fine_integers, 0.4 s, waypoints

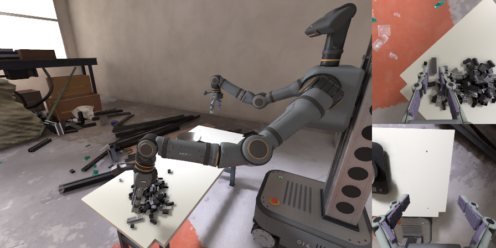R 641 -216 169, 0 0 -100, 0 -100 0, 106. L 542 649 74, 20 23 -95, 76 -65 0, 23. Camera 113 950 553, 53 -77 -35, -83 -56 -2
64062,-21632,16925,31395,-2,-33,10595,54169,64938,7404,-27080,-12479,-4253,2300

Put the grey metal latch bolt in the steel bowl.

64059,-21627,16923,31405,-1,-16,10597,54315,64852,2215,-27085,-12482,-4254,2300
